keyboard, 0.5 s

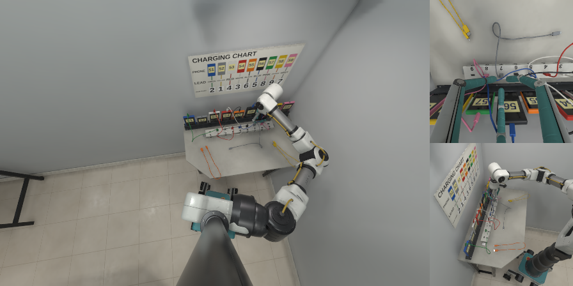R 282 944 527, 0 100 4, -92 -2 39, 26, tips 0 -20 200, 17 10 200, -17 10 200. Base. Camera 1078, 0 93 36, 100 0 0

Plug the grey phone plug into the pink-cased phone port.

> a2 s15 q6 j1 x26 thumb 0 16 -5 index -19 -11 -7 middle 19 -11 -7
